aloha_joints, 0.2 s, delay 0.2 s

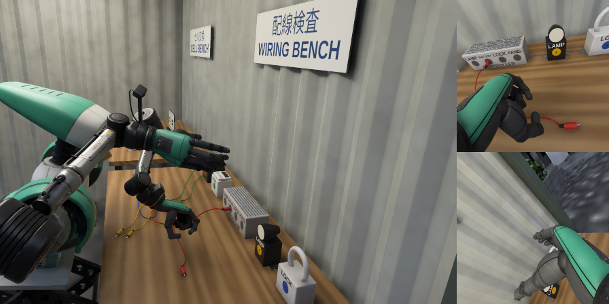R joints 14 110 51 141 68 -87 164, 445 -236 406, 92 34 -21, 33 -94 -8, 96, tips 15 -12 123, 21 106 124, 4 106 125, -13 107 122, -28 104 102. L joints 130 9 -104 122 -115 79 -33, 407 -119 74, 15 -38 -91, -94 -34 -1, 14, tips 17 -26 107, 17 -68 108, 6 -43 74, -10 -40 66, -22 -39 59. Torso joints 177. Base. Camera 240 -956 625, 32 90 -30, 95 -32 5
[2.264, 0.153, -1.819, 2.129, -2.008, 1.387, -0.582, 0.15, 0.017, -0.026, 0.107, 0.017, -0.068, 0.108, 0.006, -0.043, 0.074, -0.010, -0.040, 0.066, -0.022, -0.039, 0.059, 0.242, 1.929, 0.888, 2.455, 1.188, -1.511, 2.855, 1.00, 0.015, -0.012, 0.123, 0.021, 0.106, 0.124, 0.004, 0.106, 0.125, -0.013, 0.107, 0.122, -0.028, 0.104, 0.102, 0.177, 0.000, 0.000, 0.000]

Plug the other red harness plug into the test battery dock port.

[2.191, 0.078, -1.855, 2.110, -2.156, 1.206, -0.695, 0.15, 0.017, -0.026, 0.107, 0.017, -0.068, 0.108, 0.006, -0.043, 0.074, -0.010, -0.040, 0.065, -0.021, -0.039, 0.059, 0.241, 1.929, 0.888, 2.455, 1.188, -1.511, 2.856, 1.00, 0.015, -0.012, 0.123, 0.021, 0.106, 0.124, 0.004, 0.106, 0.125, -0.013, 0.107, 0.122, -0.028, 0.104, 0.102, 0.177, 0.000, 0.000, 0.000]
